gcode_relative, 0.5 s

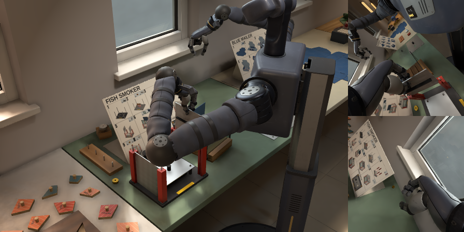R 439 -380 332, 1 0 -100, 98 17 0, 22, tips 15 28 125, 24 65 125, 6 66 126, -10 40 66, -22 39 60. L 336 78 283, 4 -8 -100, 37 93 -6, 0, tips 15 -40 124, 24 -52 125, 6 -54 125, -10 -43 56, -22 -41 51. Base. Camera -74 1307 1062, 30 -79 -53, -94 -35 -1

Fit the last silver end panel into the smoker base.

T2 G91 G1 X1.1 Y-1.9 Z-64.3 A0.3 B0.6 C0.0 S0.0
